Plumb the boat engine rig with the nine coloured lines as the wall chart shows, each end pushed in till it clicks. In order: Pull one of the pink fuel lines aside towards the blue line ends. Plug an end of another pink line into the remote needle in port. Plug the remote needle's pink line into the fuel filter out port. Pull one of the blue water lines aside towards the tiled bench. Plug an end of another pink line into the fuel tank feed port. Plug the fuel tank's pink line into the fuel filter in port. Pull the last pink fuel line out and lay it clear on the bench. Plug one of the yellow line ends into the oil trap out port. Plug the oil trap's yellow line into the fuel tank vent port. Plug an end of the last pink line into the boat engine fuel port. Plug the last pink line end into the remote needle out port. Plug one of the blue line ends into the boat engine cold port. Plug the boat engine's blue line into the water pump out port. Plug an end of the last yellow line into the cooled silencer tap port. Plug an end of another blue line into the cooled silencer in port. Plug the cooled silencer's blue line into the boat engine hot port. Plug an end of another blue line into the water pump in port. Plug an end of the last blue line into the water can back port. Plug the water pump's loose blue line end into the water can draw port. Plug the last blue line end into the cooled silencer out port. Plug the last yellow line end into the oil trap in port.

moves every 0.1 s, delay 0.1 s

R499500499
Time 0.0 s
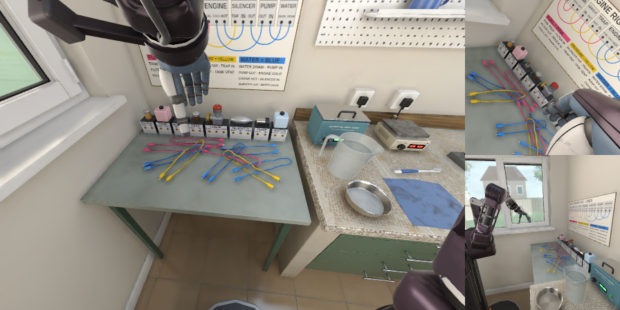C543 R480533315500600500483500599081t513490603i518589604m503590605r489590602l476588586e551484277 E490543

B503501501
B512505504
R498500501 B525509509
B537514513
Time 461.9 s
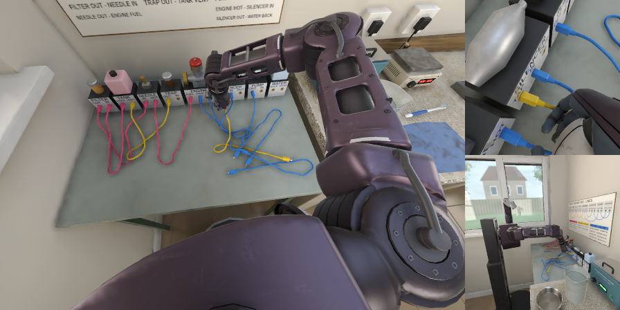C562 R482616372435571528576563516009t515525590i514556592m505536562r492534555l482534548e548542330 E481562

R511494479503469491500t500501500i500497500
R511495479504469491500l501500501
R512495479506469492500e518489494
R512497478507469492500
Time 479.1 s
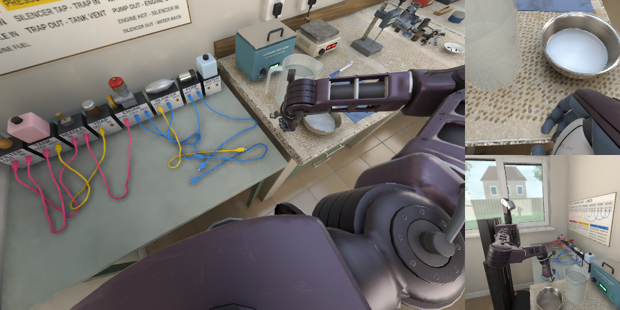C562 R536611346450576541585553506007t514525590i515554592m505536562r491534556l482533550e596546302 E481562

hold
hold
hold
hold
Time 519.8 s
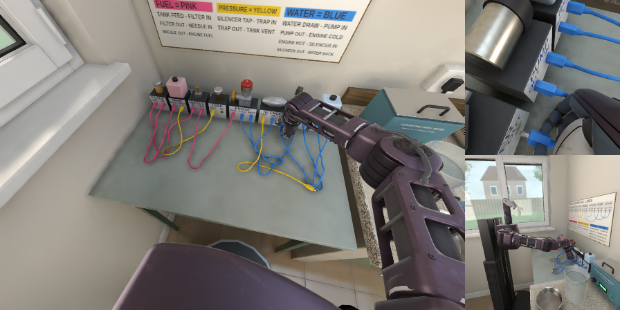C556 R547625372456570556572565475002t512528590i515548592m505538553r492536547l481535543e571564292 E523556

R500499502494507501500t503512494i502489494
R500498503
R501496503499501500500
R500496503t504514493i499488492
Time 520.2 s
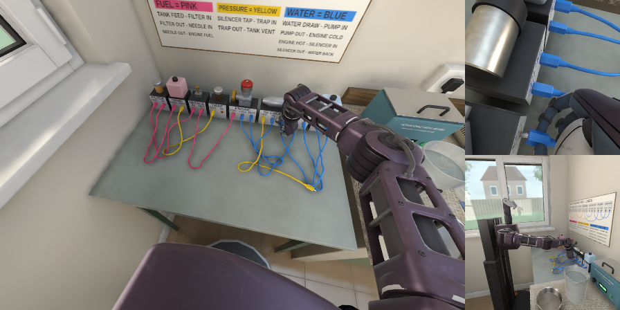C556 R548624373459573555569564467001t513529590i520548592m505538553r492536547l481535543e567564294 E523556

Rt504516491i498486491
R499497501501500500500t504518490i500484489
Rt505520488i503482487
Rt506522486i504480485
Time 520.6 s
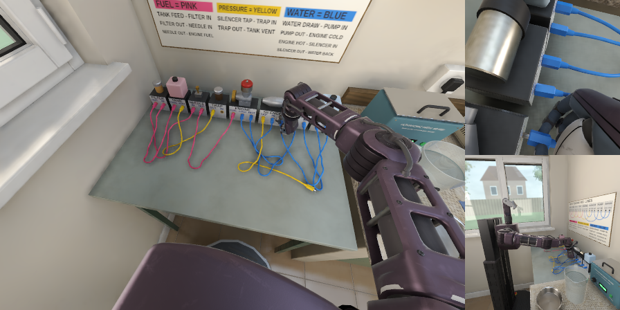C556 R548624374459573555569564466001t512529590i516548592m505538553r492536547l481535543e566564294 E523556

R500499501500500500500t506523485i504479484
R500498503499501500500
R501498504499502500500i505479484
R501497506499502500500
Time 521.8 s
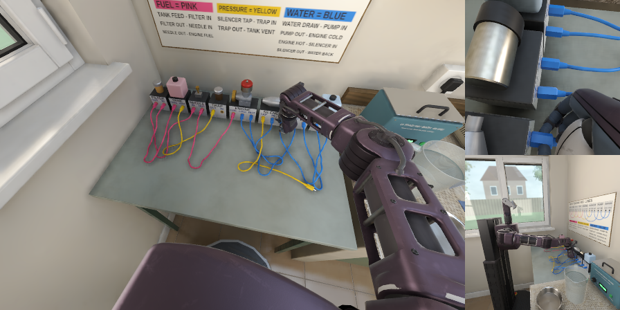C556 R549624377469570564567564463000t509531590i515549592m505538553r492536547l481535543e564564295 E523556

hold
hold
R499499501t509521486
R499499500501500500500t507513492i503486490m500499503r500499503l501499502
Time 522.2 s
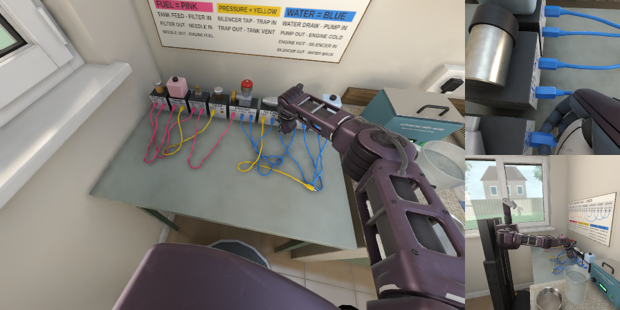C556 R549624376471569566567564463000t509531590i515549592m505538553r492536547l481535543e565564295 E523556

R499499499t506501498i501498497m500500506r500498507l501497503
R499498499500500500500t505495500i499505499m500499508r500499505l501498506
R501493494t506495500m500500505r500499504
R501488487t504495501i499504500m500500502r500500503
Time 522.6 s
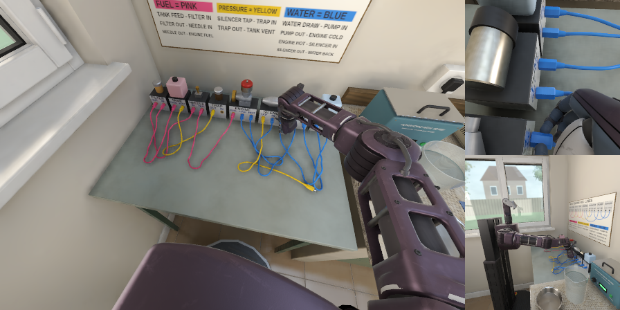C556 R549623376471569566567564463005t513528590i515552592m505537560r492534551l482533548e566563294 E523556

R500484477t501498501m500500502r500500504
R498482468t499500500i500501500l500500501e531478488
R494485460t499501500i500499500e529469488
R492488454e526469487
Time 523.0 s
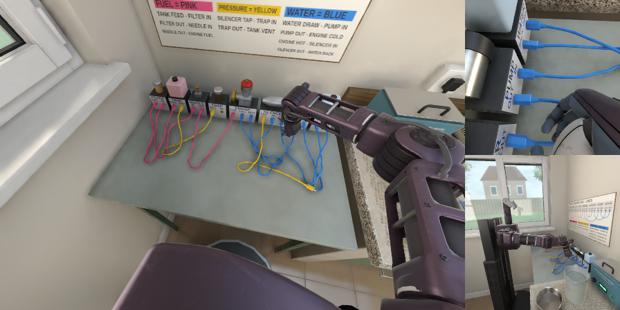C556 R549616366471568567567564464009t515525590i514555592m505537562r492534556l482533550e576558291 E523556

R490490450
R490491452
R493494468e508478493
Re500481499
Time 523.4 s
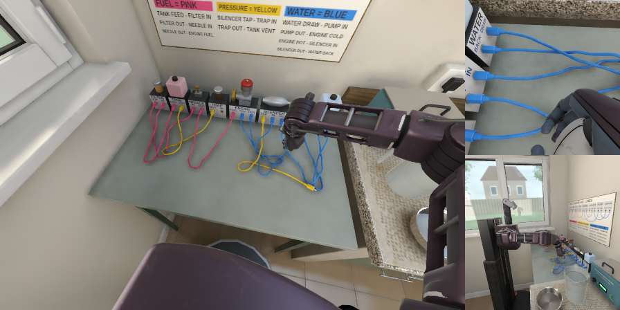C556 R545612347471568567567564464008t515525591i515554592m505537562r492534556l482533550e586546285 E523556

R498499498
hold
hold
B503503500
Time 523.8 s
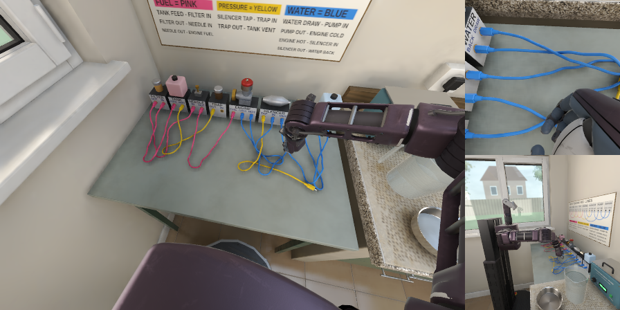C556 R545612346471569567567564463008t515525591i515554592m505537562r492534556l482533550e586543284 E523556

B510513500
B519524500
B524530500
B522527500
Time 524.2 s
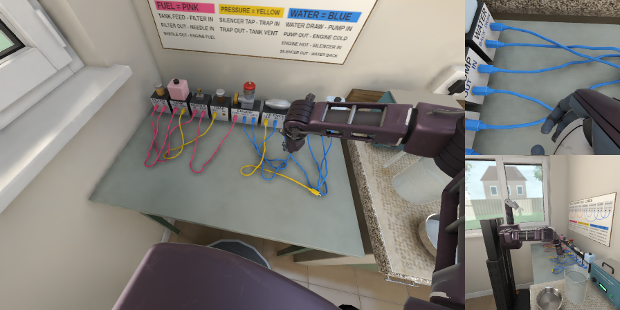C556 R545611347471569566567564463008t515525591i515554592m505537562r492534556l482533550e585543285 E523556

B514517500
hold
hold
hold
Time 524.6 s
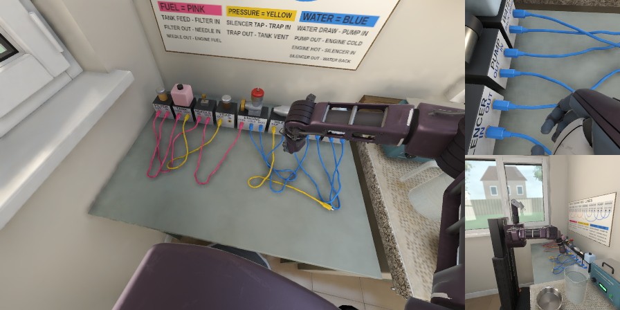C556 R545612346471569566567564463008t515525591i515554592m505537562r492534556l482533550e586543284 E523556

hold
hold
hold
hold
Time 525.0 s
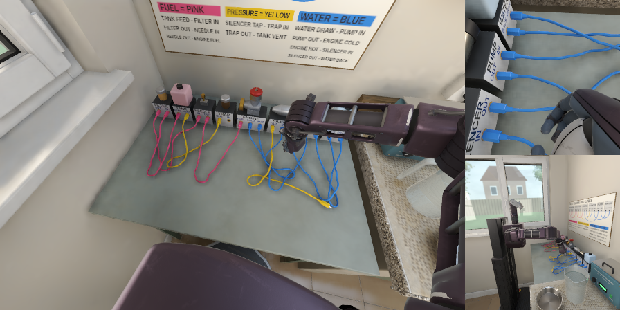C556 R545612346471569566567564463008t515525591i515554592m505537562r492534556l482533550e586543284 E523556

R499499497500502499500
R501500487496512496500e490487506
R503501475493524493500e477471512
R505501469490531492500e471469514
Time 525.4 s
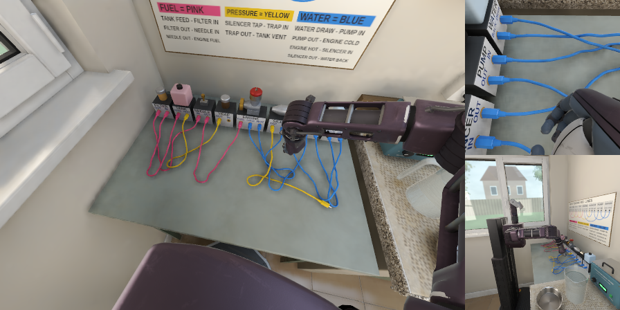C556 R546612343480572567565561454008t515525591i515554592m505537562r492534556l482533550e584541285 E523556

R506500468489533493500e472475512
R507500468487534494500e476482509
R507500469487534495500e479485507
R507499470486534497500e487491504
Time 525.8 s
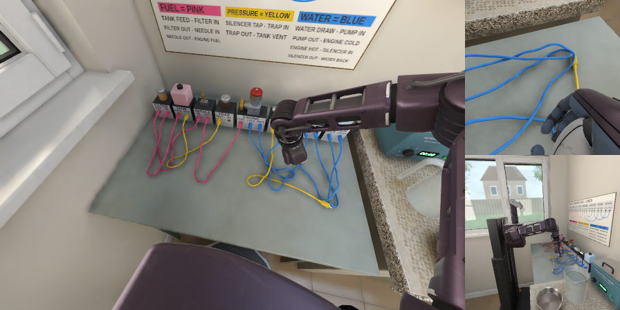C556 R550612329519583553538544419008t515525591i515554592m505537562r492534556l482533550e572529290 E523556

R508499470486533499500e494496502
R508501470486533501500e501499499
R509504471487533502500e508504497
R509507471487533504500
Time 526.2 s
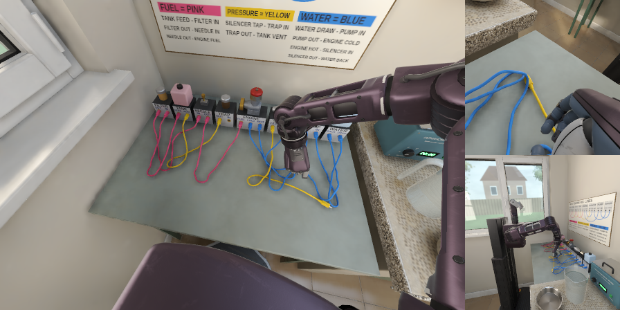C556 R554613318535589528501529404008t515525591i515554592m505537562r492534556l482533550e571528291 E523556

R509511471488533505500
R510514471488533507500e522512490
R510514473490530507500e522509488
R506509482494520505500
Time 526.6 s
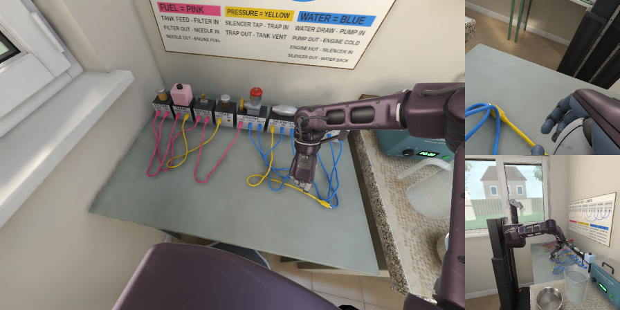C556 R558618305533594496457512411008t515525591i515554592m505537562r492534556l482533550e579533288 E523556

hold
hold
hold
hold
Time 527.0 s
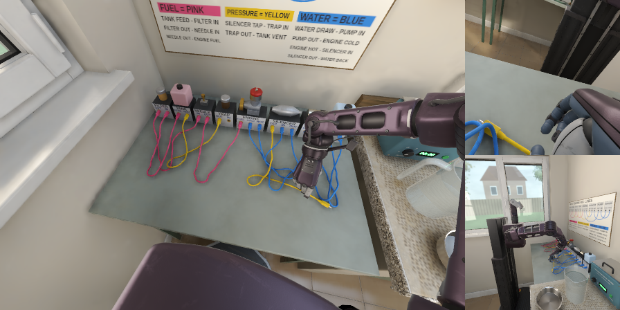C556 R559620302530595489446507416008t515525591i515554592m505537562r492534556l482533550e583535286 E523556

hold
hold
R499499499
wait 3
R500509498
R501519496
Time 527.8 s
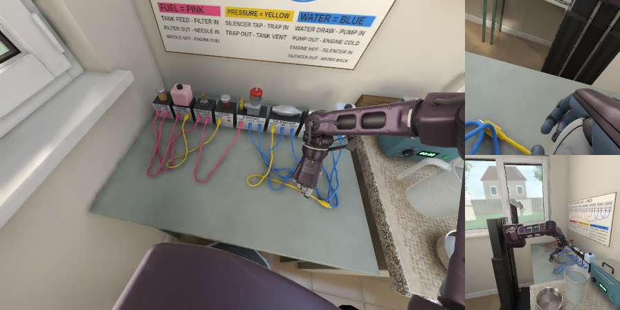C556 R559620302530595489446507416008t515525591i515554592m505537562r492534556l482533550e583536286 E523556

R502525495
R501523495
R497516492
R493509489
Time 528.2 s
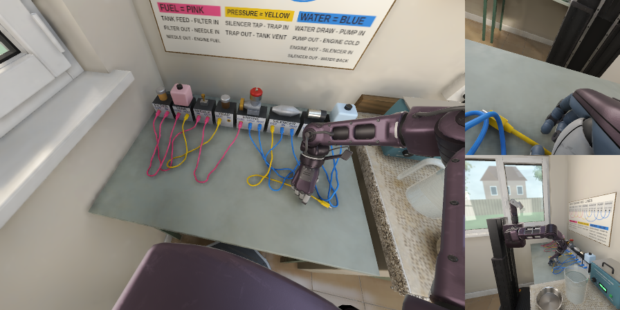C556 R560629299530595489446507416008t515525591i515554592m505537562r492534556l482533550e583541286 E523556

R490503486
R489500485
R490495487
R492490489
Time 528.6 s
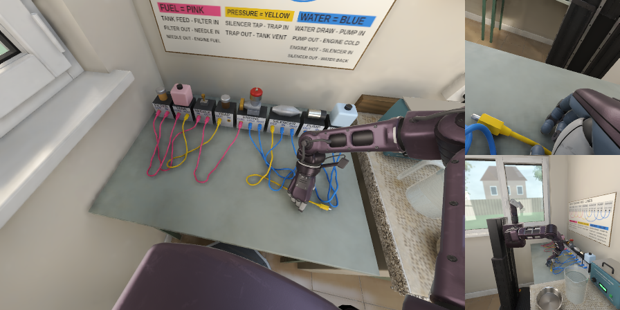C556 R557630295530595489446507416007t515525591i515554592m505537562r492534556l482533550e583541286 E523556

R499484493498501500500
R507480494496503499500
R515480495493504499500
R519483494492504499500
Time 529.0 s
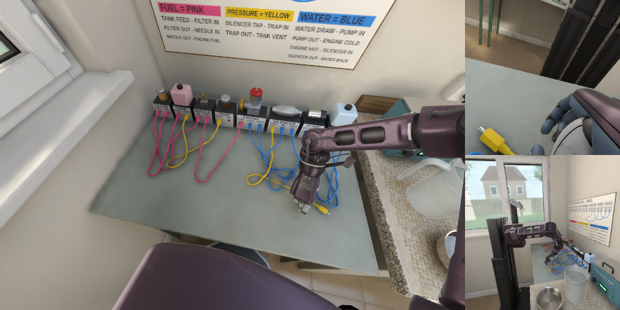C556 R559623291530594484444504418007t515525591i515554592m505537562r492534556l482533550e586536283 E523556

R513489496494503499500
R505495498
hold
hold
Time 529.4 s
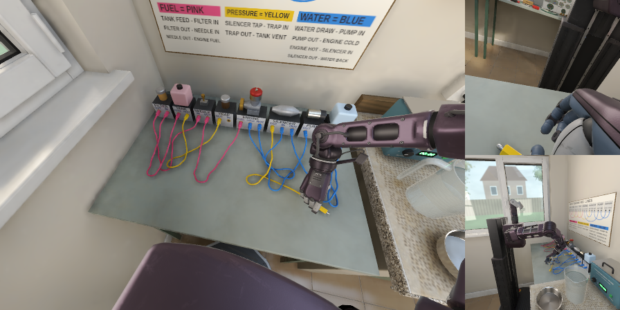C556 R563620290530593478441500419007t515525591i515554592m505537562r492534556l482533550e588535282 E523556

R507504500503498497500
R515508501506497494500
R516510501506497494500
R510511501504498495500
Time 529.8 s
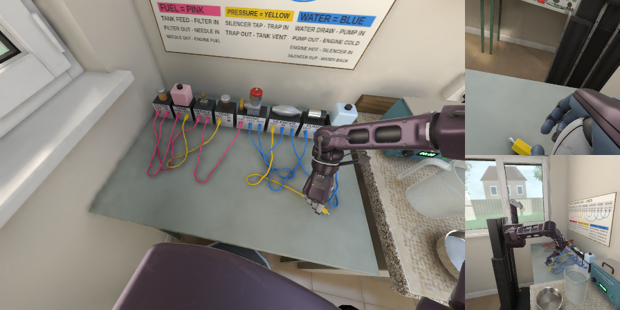C556 R567622291535592483444507418007t515525591i515554592m505537562r492534556l482533550e588535281 E523556

R504511501
R501510500
R499506500
hold
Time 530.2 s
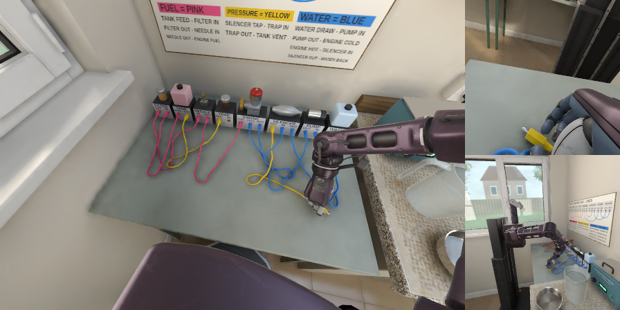C556 R569627291538591486445510417007t515525591i515554592m505537562r492534556l482533550e588537282 E523556

hold
R499500499
hold
Rt500504500i501495500
R499498500
Ri501495500
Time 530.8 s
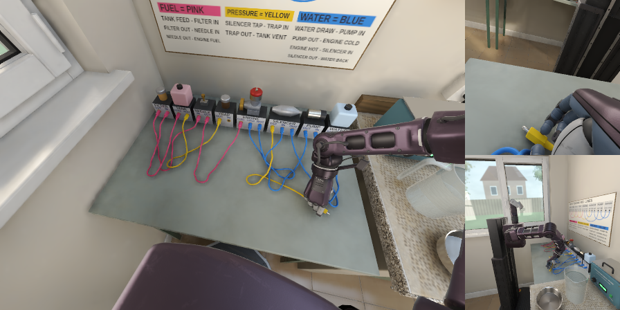C556 R569627291538591486445510417003t515528591i515550592m505537562r492534556l482533550e588537282 E523556

Ri501495500
Rt500502500i500495500
Rt500503500i500495500
Rt499504500i500495499
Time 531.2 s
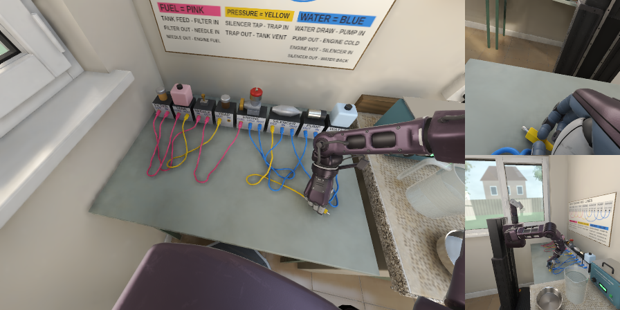C556 R569626291538591486445510417000t515530591i516545592m505537562r492534556l482533550e588537282 E523556

Rt500504500i501495499
Rt500504500i501495499
Rt500505499
R499497499t500506499i500497498
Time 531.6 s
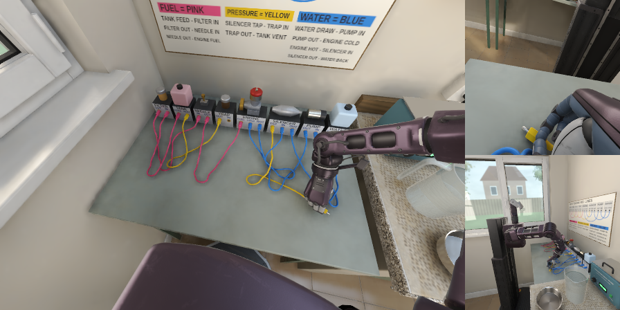C556 R569626291538591486445510417000t514533592i516542593m505537562r492534556l482533550e588537282 E523556

R499492499
R499485499t501506499
R499477500t501507499e500481495
R499478500t502507495i502493495m500500499r500500499
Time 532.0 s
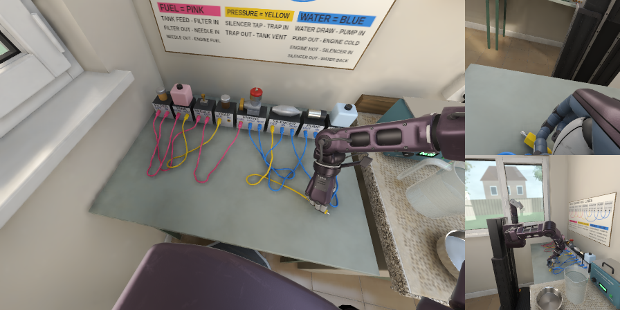C556 R569623291538591486445510417000t514535592i516543593m505537562r492534556l482533550e588535281 E523556

R498487499t501503497i501497498m500500498r500500498l500500498
Ri501498498l500500499
Rt501504497i501497497m500500497r500500498l500500498
Rt501503498i501498498r500500498
R499501500t501503498l500501498
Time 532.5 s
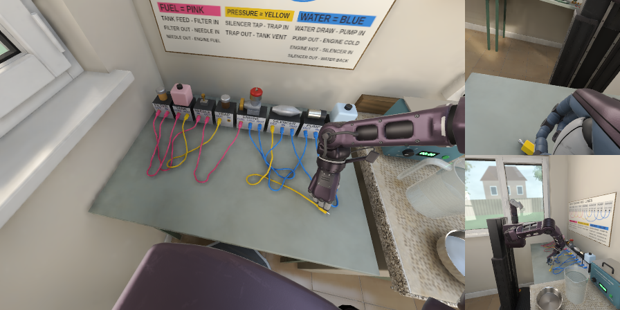C556 R569618291538591486445510417000t514535591i516544592m505537559r492534553l482533548e588530280 E523556

R499510500m500500499r500501498
R499521501501500500500
R499519500m500500499
R499509500
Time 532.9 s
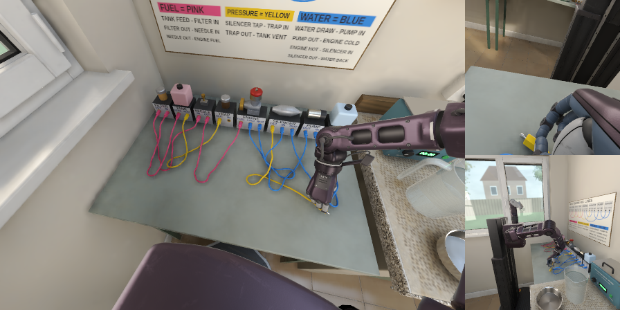C556 R569624291538592486445511417000t514535591i517544592m505537558r492535551l482534547e588534282 E523556

hold
Rt500502498
Ri500498498
Rt500501499i500499499
Rt500495506i499507508m500499508r500499503l501500500
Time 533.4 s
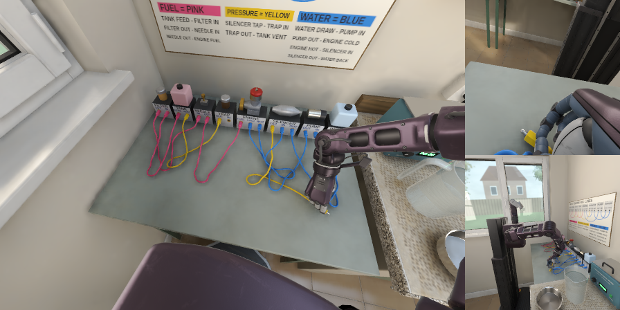C556 R569624291538592487445511417000t514535590i517544591m505537557r492535551l482534547e588535282 E523556

Rt499479514i498526515m499503526r500498518l503495508
Rt499465514i500539512m498531544r497516544l501502531
Rt497463506i502534503m498552537r496546546l496528543
Rt499474499r497556528l494556529
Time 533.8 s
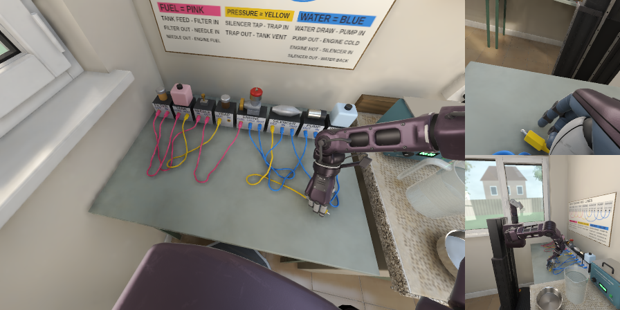C556 R569624291538592487445511417058t512502606i516582606m503564603r489549596l483536580e588535282 E523556

Rt500486497i501508497r500535507l495546509
Rm500509499r501515499l496525496
Rt501498499i500503499r501509498l499510495
R498496500r500509498l499506497
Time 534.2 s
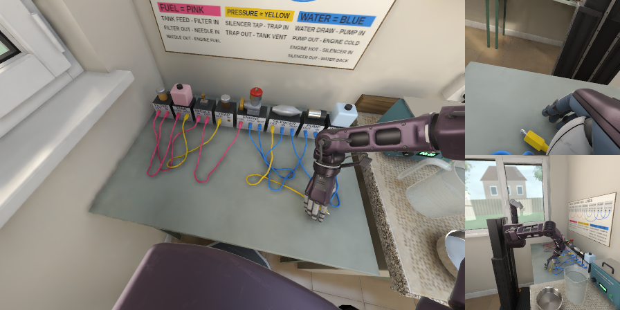C556 R569624291538592487445511417081t512489603i517587605m503589605r490586603l477585588e588535282 E523556

R495487502t500501500r500508498
R491479504r500502500
R488477507r500499501
R488482506
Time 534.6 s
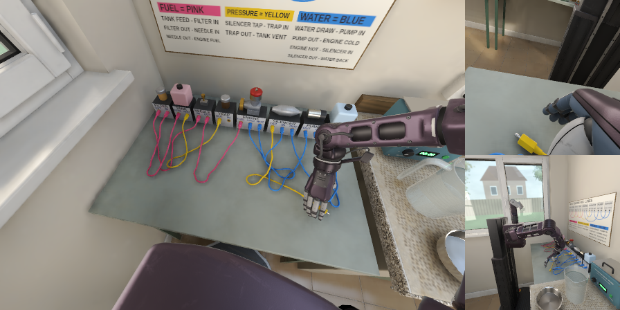C556 R566618293538592487445511417081t513490603i517589604m503589605r490592602l476588586e587530281 E523556

R492490504
Rr500499500
hold
hold
hold
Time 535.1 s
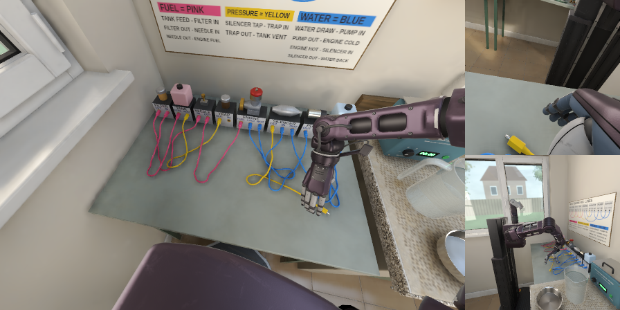C556 R565615294538592487445511417081t512490603i517589604m503589605r490590602l476588586e586529282 E523556

Rm500494500r500499500
Ri498500500m500472496r499483501l501493503
Ri496500500m501454478r500457490l503469505
Ri496500500m502458464r502448464l506449488
Rm502478467r502465457l505456464
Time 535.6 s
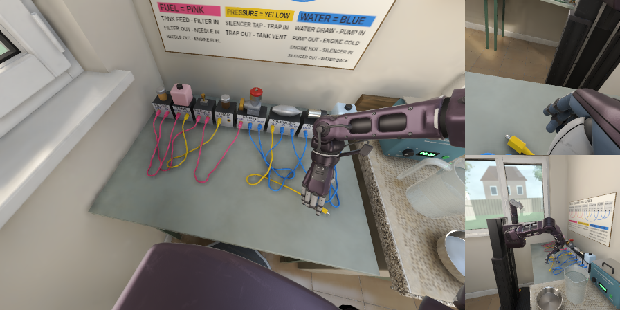C556 R565615294538592487445511417072t512490603i515589604m503559599r489568602l478575590e586529282 E523556

Rm501493482r502488469l504479464
Rm500498493l500497477
Rm500500495l500500494
Rt500501501i499498501r500501497l500501496
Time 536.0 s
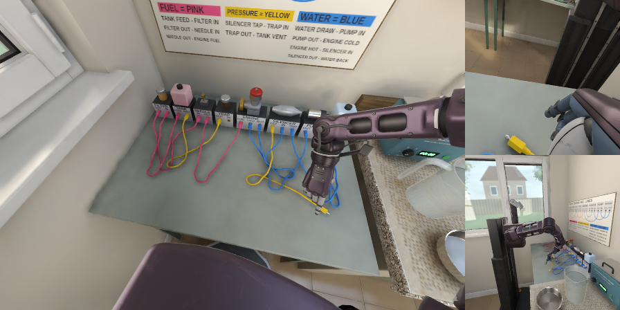C556 R565615294538592487445511417060t513490603i513588604m505536566r492533559l482532554e586529282 E523556

Rt500508500i499491499m500500498l500501498
Rt501514495i500488494
Rt500515489i500487488
Rt500512488i500490488
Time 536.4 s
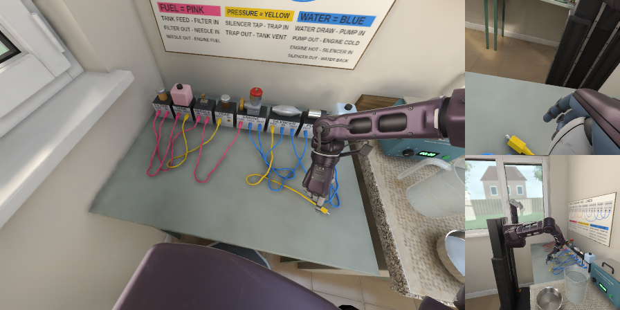C556 R565615294538592487445511417042t513502601i513575601m505537562r492534556l482533550e586529282 E523556

Rt501511492i501490493
Rt501511496i501490497
Rt501509499i502488500
Rt501510499i501492500
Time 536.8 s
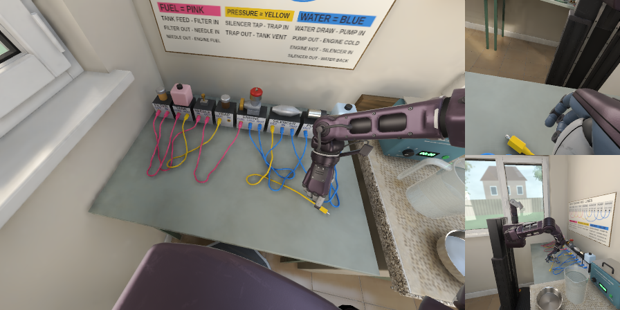C556 R565615294538592487445511417021t514516591i514562591m505537562r492534556l482533550e586529282 E523556

Ri501495500
Ri500497500
Rt499498500i500496499r500500499
Rt500503497i502489495m500500498r500500498l500500498
